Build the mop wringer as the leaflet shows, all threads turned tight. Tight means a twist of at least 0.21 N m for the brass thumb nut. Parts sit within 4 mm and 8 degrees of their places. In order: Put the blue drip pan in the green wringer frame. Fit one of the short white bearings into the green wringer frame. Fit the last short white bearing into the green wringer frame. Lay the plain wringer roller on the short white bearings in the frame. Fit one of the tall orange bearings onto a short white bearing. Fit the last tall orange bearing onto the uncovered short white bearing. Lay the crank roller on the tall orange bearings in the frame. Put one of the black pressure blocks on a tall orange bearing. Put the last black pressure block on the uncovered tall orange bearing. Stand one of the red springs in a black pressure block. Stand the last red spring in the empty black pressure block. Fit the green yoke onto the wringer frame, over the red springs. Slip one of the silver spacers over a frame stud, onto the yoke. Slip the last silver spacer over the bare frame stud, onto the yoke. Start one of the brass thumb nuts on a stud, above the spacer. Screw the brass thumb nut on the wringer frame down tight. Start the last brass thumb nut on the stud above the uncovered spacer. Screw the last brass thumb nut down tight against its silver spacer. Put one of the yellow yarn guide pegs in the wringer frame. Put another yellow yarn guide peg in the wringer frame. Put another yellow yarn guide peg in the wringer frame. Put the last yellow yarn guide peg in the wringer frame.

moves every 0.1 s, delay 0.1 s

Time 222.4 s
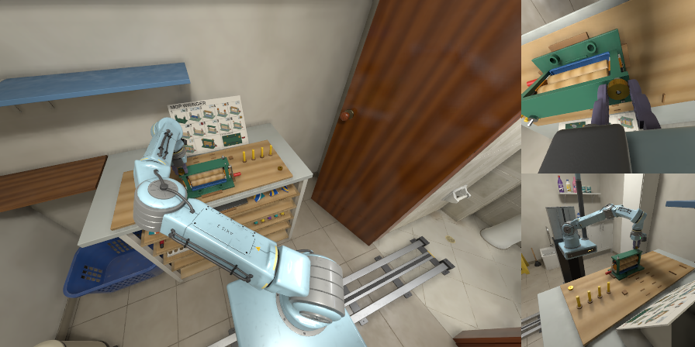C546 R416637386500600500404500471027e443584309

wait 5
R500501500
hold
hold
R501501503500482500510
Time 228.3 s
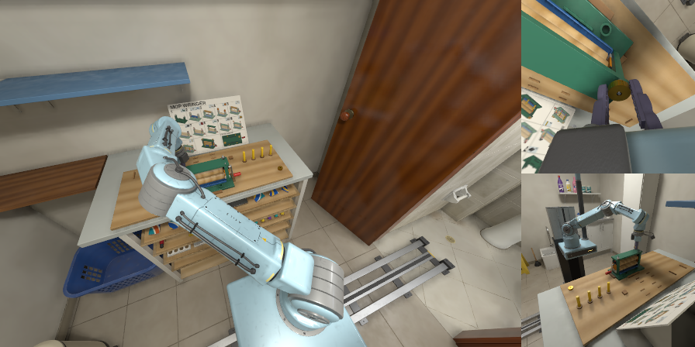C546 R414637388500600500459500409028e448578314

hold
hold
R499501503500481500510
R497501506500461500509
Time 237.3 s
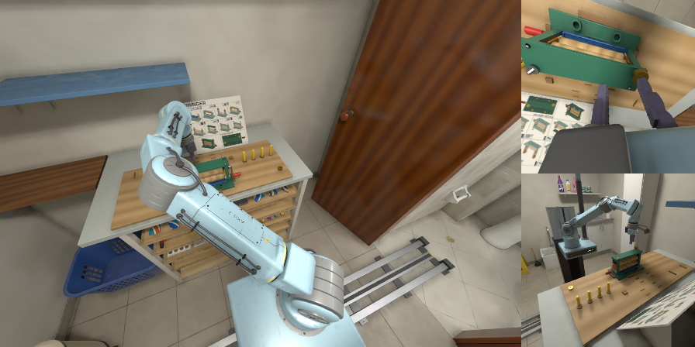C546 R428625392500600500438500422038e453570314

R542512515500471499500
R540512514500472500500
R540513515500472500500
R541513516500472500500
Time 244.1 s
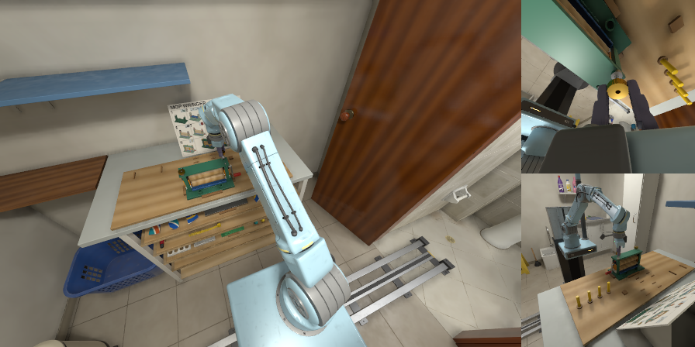C546 R453631409500600500515500599025e491554341

R500505501
R501506501
R500506500
R500505500
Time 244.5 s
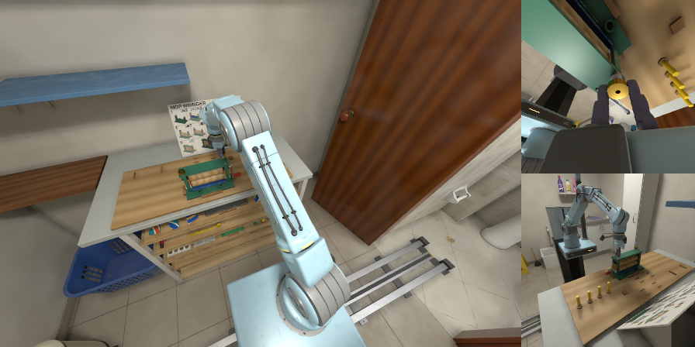C546 R453632409499600500515500599025e491554342

R500505500
R500506500
R500505500
hold
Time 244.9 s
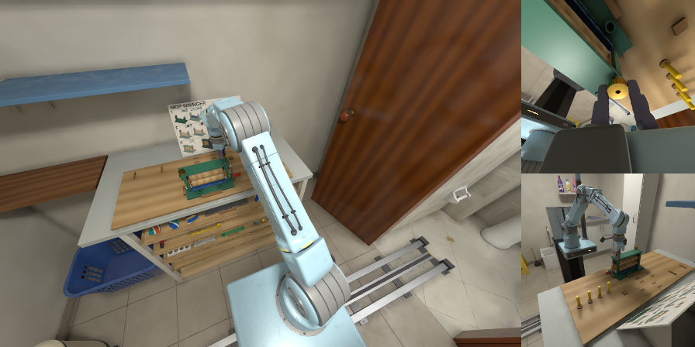C546 R453635409499600500515500599025e491555342

hold
R498502501500519499500
R496502502500538499500
R496502503500550499500
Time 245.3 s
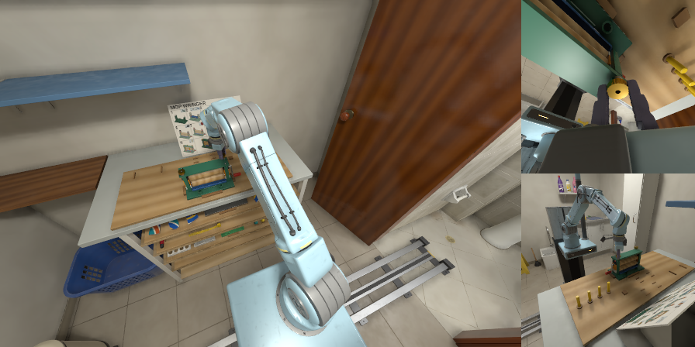C546 R452635409499600500533500594025e489555342

R496502504500554499500
R497502505500557499500
R498502506500558500500
R499502506501559500500
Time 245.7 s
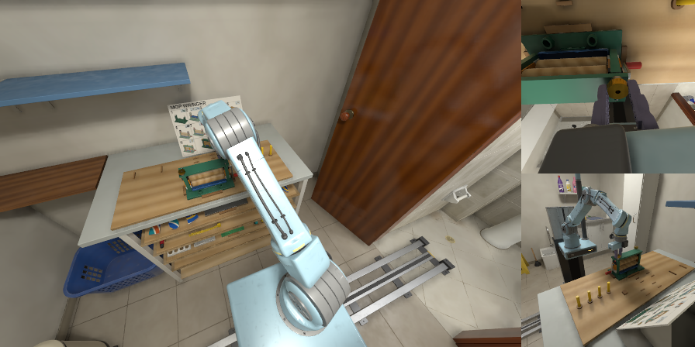C546 R451635411500600500590500543025e483558340

R500502507500559499500
R502502506500558499500e482514497
R503502506501557499500
R504502505501557499500
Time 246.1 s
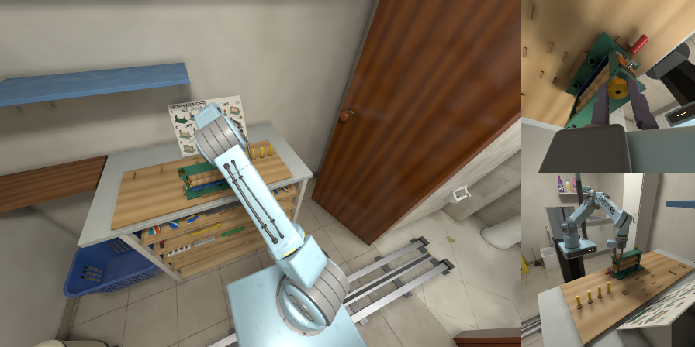C546 R450635413500600500591500459025e476563339

R505502505500557500500
R506501503500557500500
R507501502501557499500
R507501501501557499500
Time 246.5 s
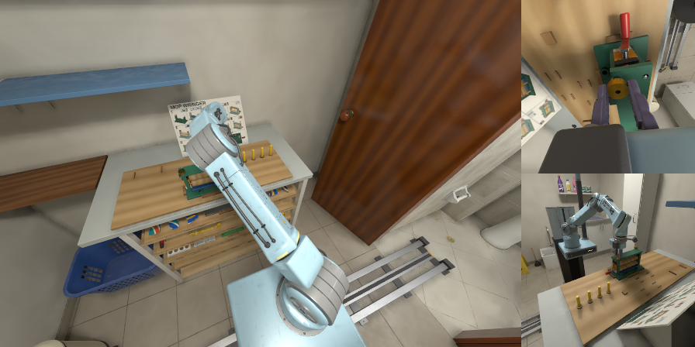C546 R452635415499600500529500404025e471567338

R507501500501557499500
R507501498501558500500e482514493
R506501497501557500500
R505501496501557499500
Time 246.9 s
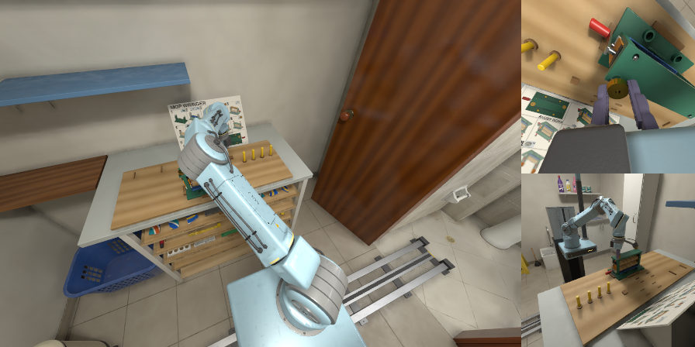C546 R455635415499600500447499415025e465572335

R505501495501557499500
R503500495501557499500
R502500495501553499500
R501500497501533499500
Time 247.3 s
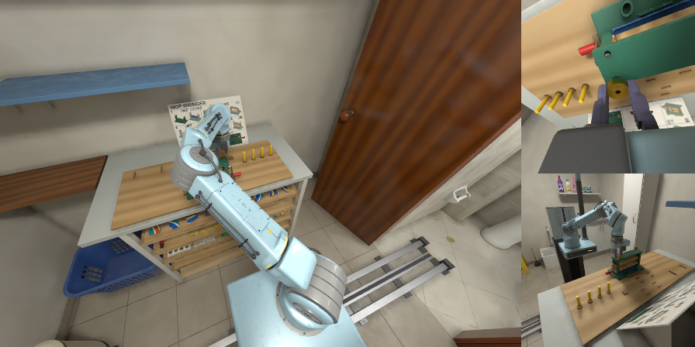C546 R456635412499600500401499483025e458578332

R501500499501512499500
hold
hold
R503500503500480500510
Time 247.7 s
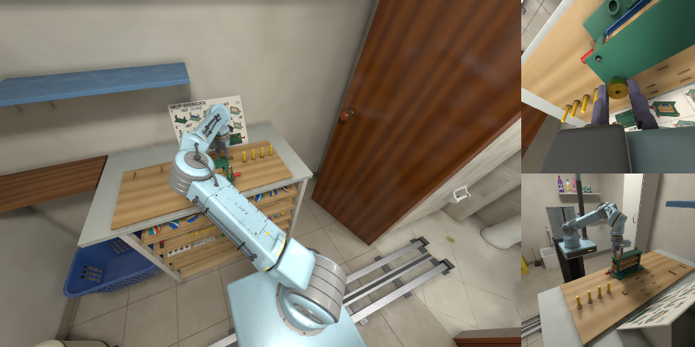C546 R456635412500600500400500502025e456581331

R504501506500459500500
R502501508500448499500
R496500508499443499500
R493500506499441500500e515490510
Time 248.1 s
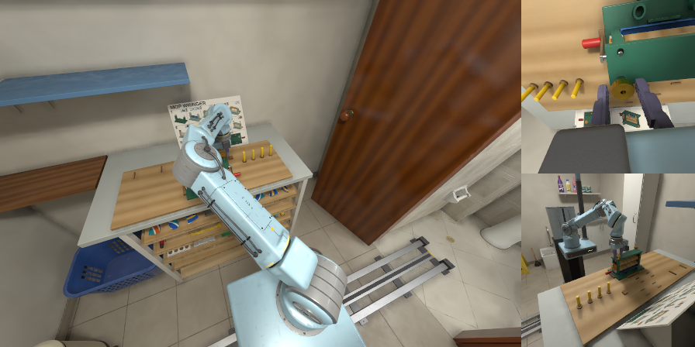C546 R457636414500600500416500445035e461576333

R493500505499440501500e514490508
R492500503499440500500e513491507
R491499502500441500500
R491501500500441500500
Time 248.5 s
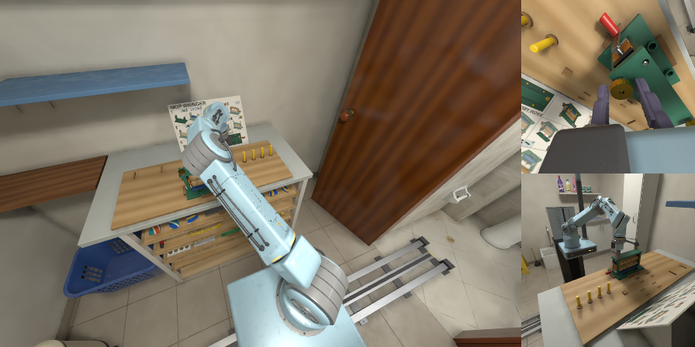C546 R454636416500600500491500400035e467571337

R491500498499440500500
R492500496499441500500
R494500494499440500500
R495500492499440500500
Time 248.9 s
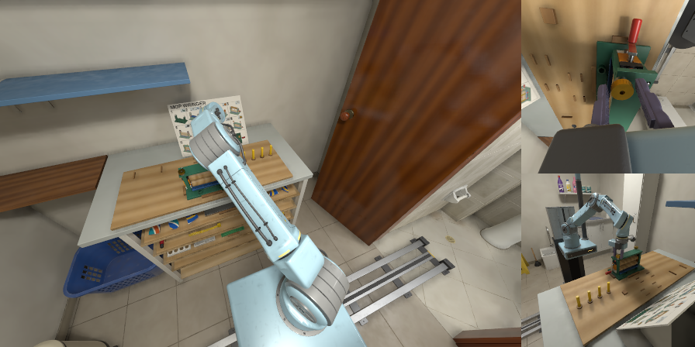C546 R450635415500600500572500431035e472567339

R496500492499441500500
R498500491500441501500
R500500491500440501500e513487499
R503500491499441500500
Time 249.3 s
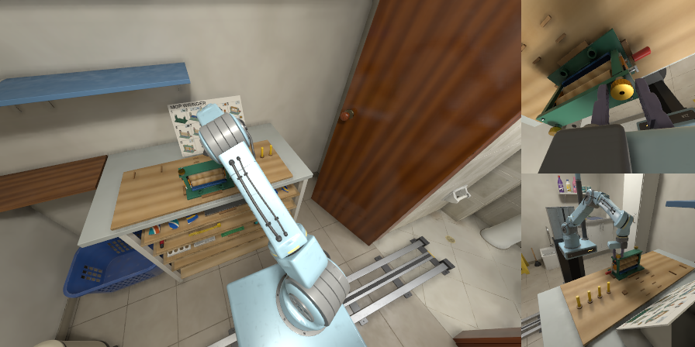C546 R449635412500600500600500503035e479561340

R504501492499441500500
R506500494500441500500
R507500495500443500500
R507500496499443500500
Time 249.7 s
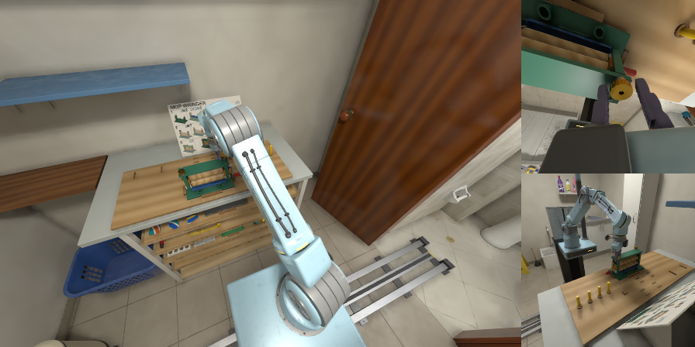C546 R451635409500600500552500585035e486557341

R508500498499444500500
R508500501500445501500
R506500504500446501484
R503500504500471500500
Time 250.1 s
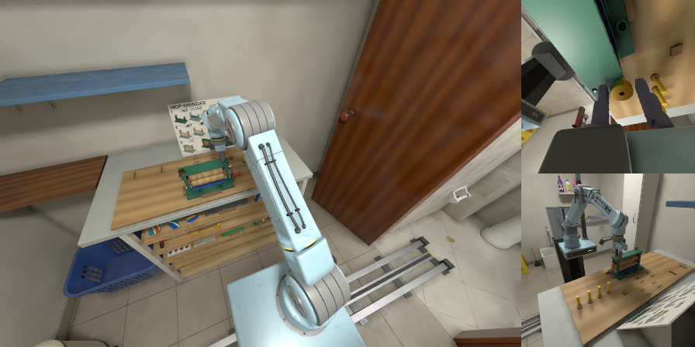C546 R454635408500600500472500596035e494554344

R498500501500513500500
R495500499500543500500e484502493
R494500500500553500500e480503491
R494500501501556500500
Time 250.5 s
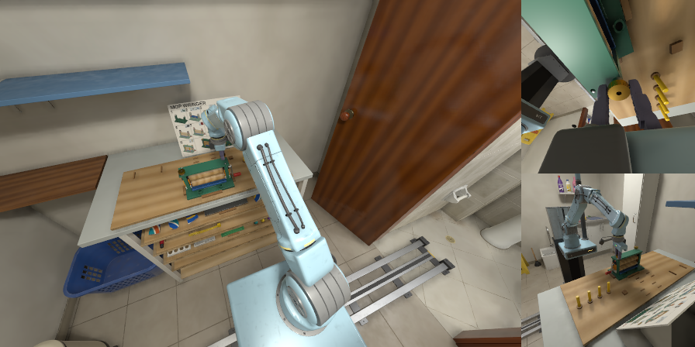C546 R454635409500600500486500599027e493555344

R494500503501557499490
R495500504500557499500
R496500505501557500500
R497500506501558500500
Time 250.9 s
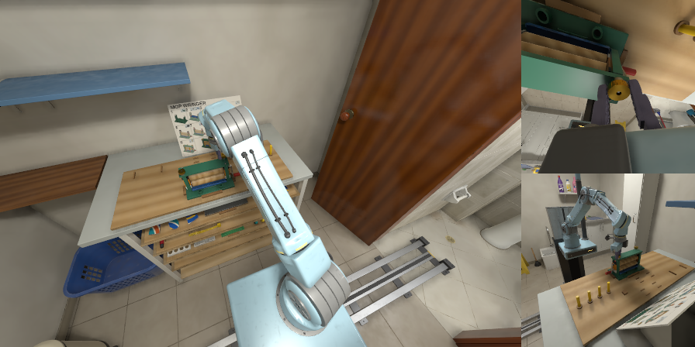C546 R451636410500600500573500569027e485557341

R499500506500558499500
R500500507500560499500
R502500507501559499500
R503500506501559499500
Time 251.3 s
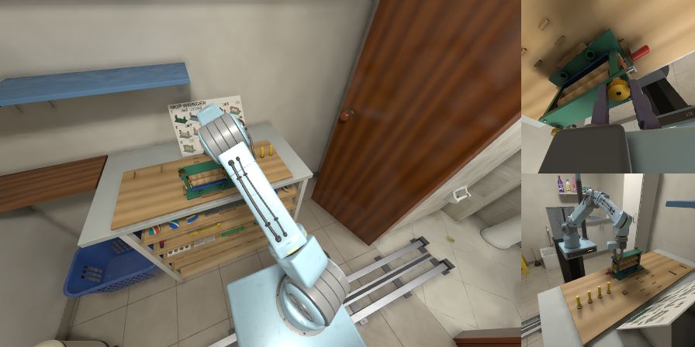C546 R450636412499600500599501488027e479561340

R504500506500560499500
R505500505500560499500e484513496
R506499503501559499500e484512495
R507499502501560499500e485511494
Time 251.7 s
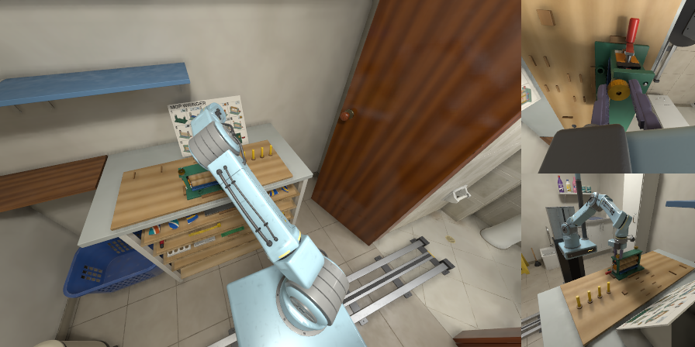C546 R452636415500600500552500415027e472566338

R507499500500559500500e486511495
R507499499501559500500
R507499498501560500500
R506499496501560500500
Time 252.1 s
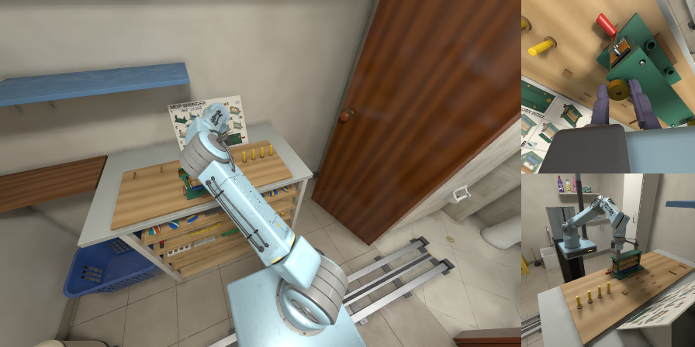C546 R454636415500600500466500406027e466571336

R505499495501560500500
R504499494501559500500
R502499494501559500500
R501498495500550500500
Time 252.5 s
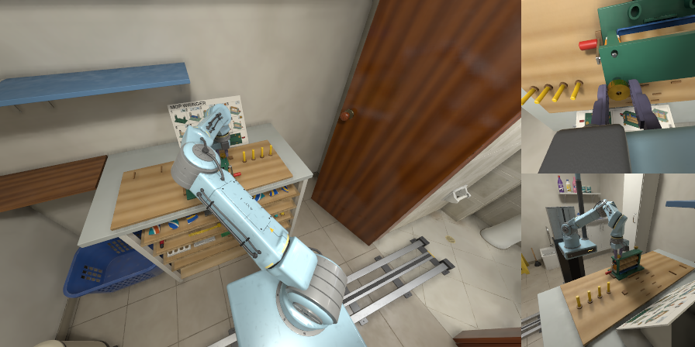C546 R457636413500600500405500468027e460577332

R500498497500527500500
R500498499500508500500
hold
hold
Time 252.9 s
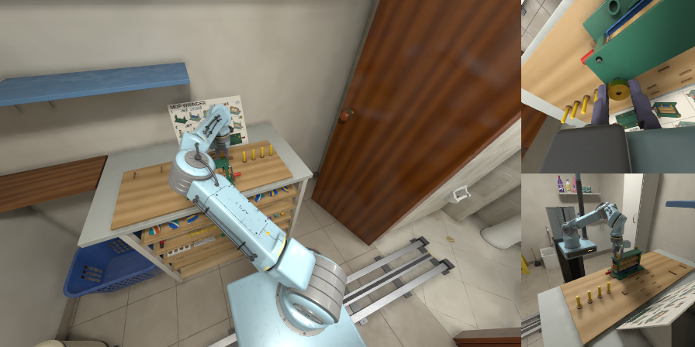C546 R457636412500600500400500503027e456580331

R502498503500480500510e504496503
R503499506500459500508
R501499507500447500500
R497501507499443500500
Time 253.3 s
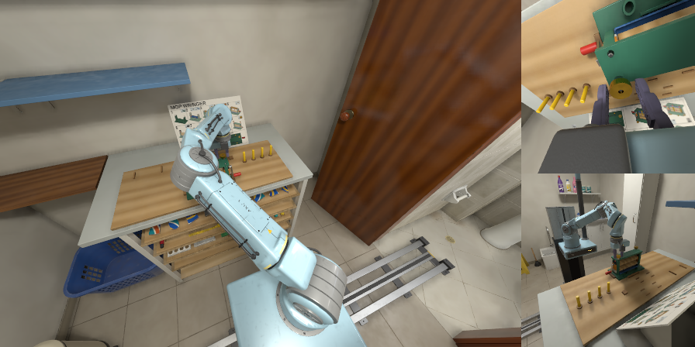C546 R457636414500600500407500464035e458579332

R494501507499441500500
R493501506500440500500
R492500503500440500500
R491500501499440500500
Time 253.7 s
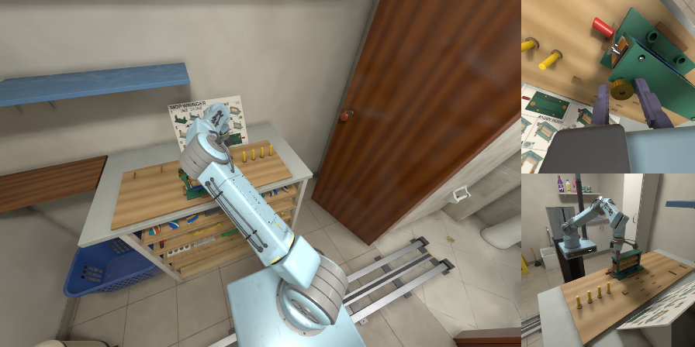C546 R455636416500600500458500409035e465572336

R491500500499440500500e512493506
R492500498499440500500e510493504
R492500495499440500500
R493500494500440500500
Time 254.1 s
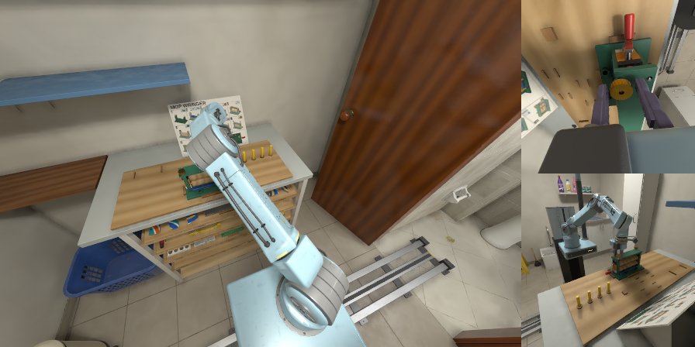C546 R451636416500600500555500416035e471568339

R495501493500441500500
R496500492499440500500
R499500492499440500500
R501500491499441500500
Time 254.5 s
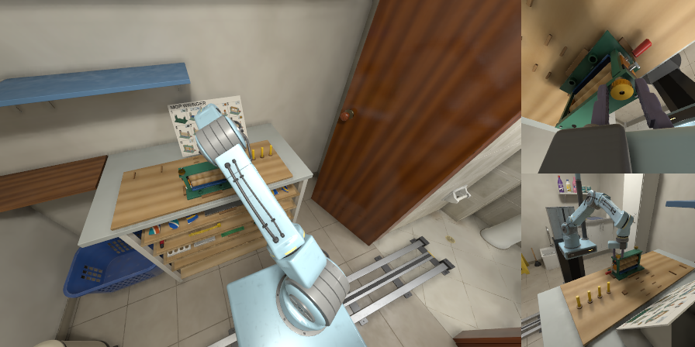C546 R449636413500600500600500492035e477563339

R502500491499441500500
R504500492500440500500
R505500493500441501500e516489501
R507500494499443501500e516491502
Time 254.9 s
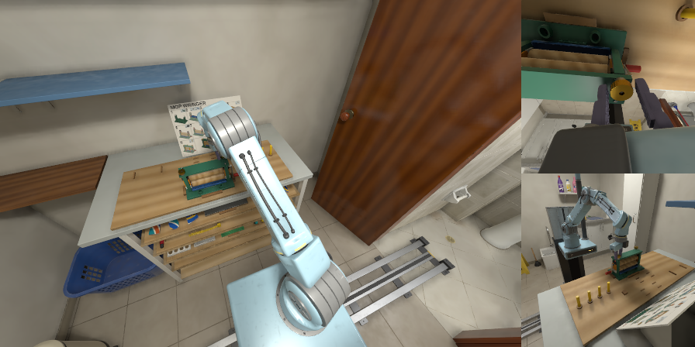C546 R450636409500600500570500572035e484558340

R508500496499443500500
R508500499500444500500
R507500501500445500500
R506500504499446500484
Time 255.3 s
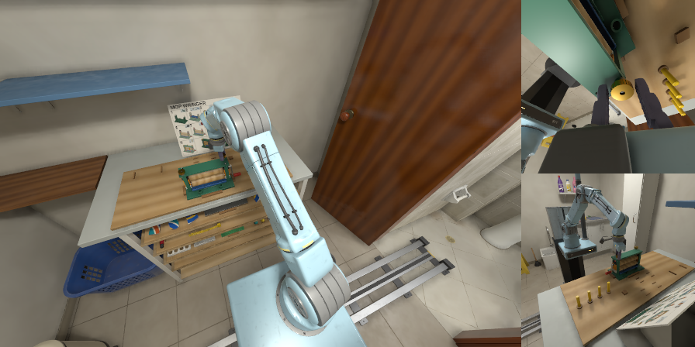C546 R454636408500600500492500600035e491555342

R503500504499472500500
R499500501500513500500
R495500499501542500500
R494500499501554500500
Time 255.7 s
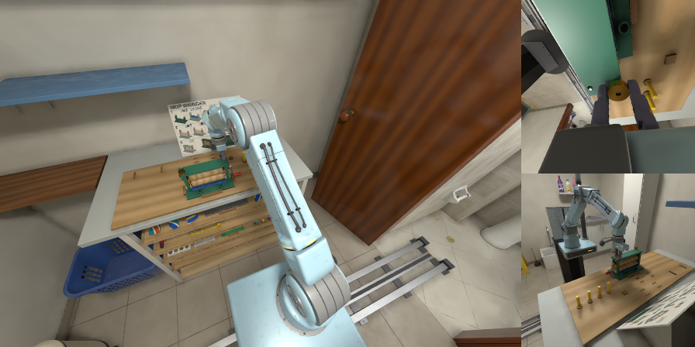C546 R454636409500600500475500597026e495555345

R494500500500557500500
R494500502500557500490
R495500503501556500500
R496500504501557499500e480508493
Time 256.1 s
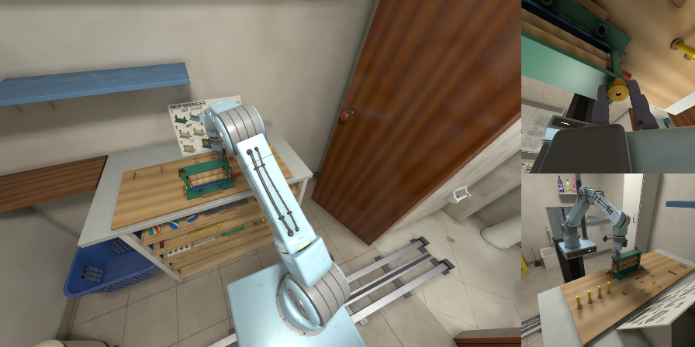C546 R452636409500600500556500583025e488556342

R497500505500558499500e479511494
R498500505500559499500
R499500506501559499500
R500500506501560499500
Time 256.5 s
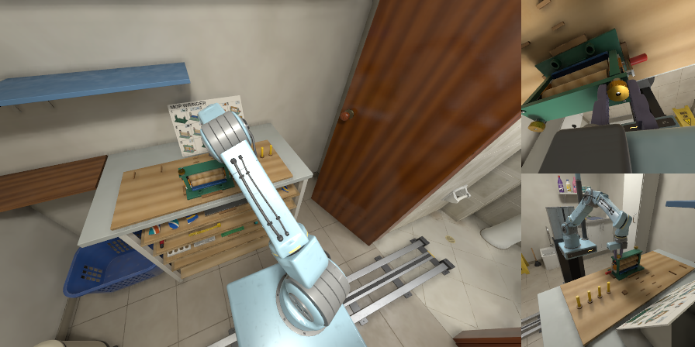C546 R450636412499600500599501511025e480560339

R502500506501560499500
R503499505500560499500
R504499505500560500500
R505499503501559500500
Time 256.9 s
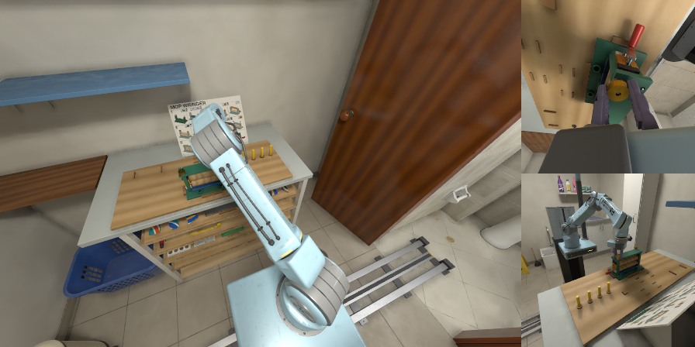C546 R451636414500600500570500429025e474565338

R506499502501560499500
R506499501500560499500e484513494
R506499500500560500500
R506499498501560500500
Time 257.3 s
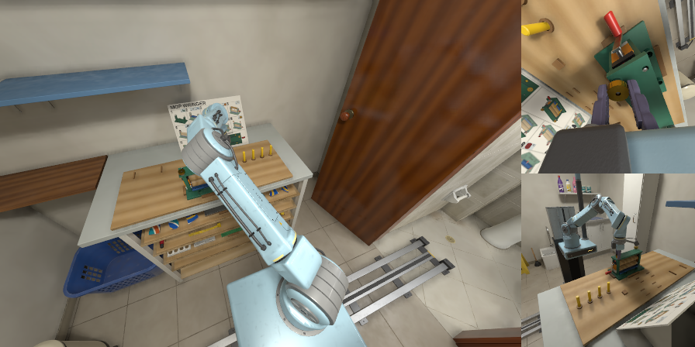C546 R454636415500600500488500401025e468570336

R506499497501559500500
R505498496501560500500
R504498495501559499500
R502498494501559499500
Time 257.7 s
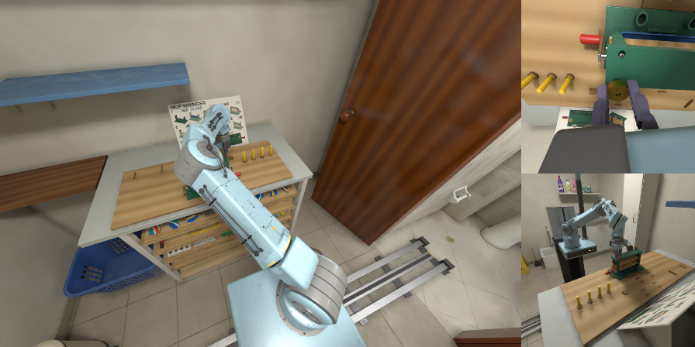C546 R456637413500600500415499447025e461575333

R501498495501551500500e485518493
R501498497501527500500
hold
hold
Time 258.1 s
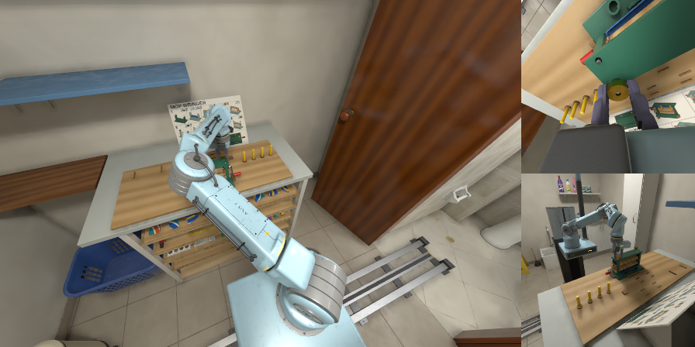C546 R457636412500600500400500503025e456581330

R502498503500480500510
R503498506500459500500
R502499508500447500500
R497501507499443500500
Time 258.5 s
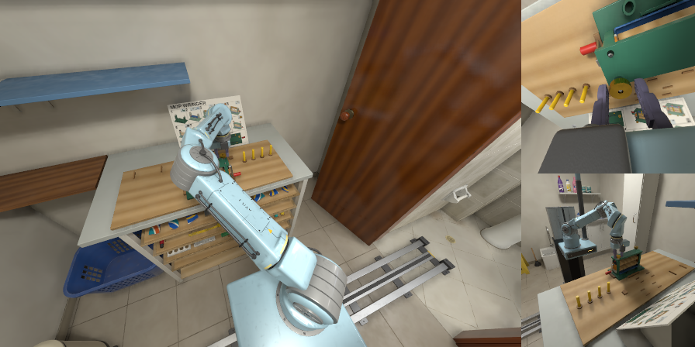C546 R457636414500600500407500464035e458578332

R494501506499441500500
R493500505500441500500
R492500504500440500500e512492507
R491500502499441500500
